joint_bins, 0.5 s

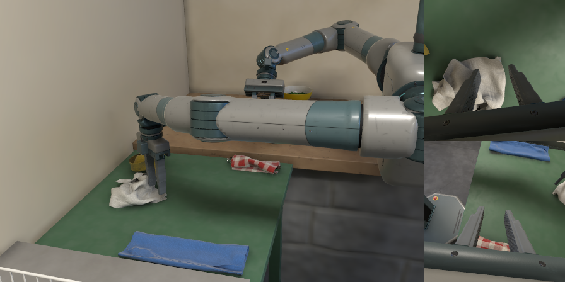R joints 101 72 -107 121 -54 52 -56, 480 -230 178, 0 71 -71, 100 0 0, 40. L joints 89 0 -104 46 -81 79 -84, 758 -8 46, 0 1 -100, -77 64 1, 56. Torso joints 747. Base. Camera 241 1066 694, 27 -88 -39, -96 -28 -4

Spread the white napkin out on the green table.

128 128 128 128 128 128 128 80 129 131 127 136 128 126 164 75 128 128 128 128
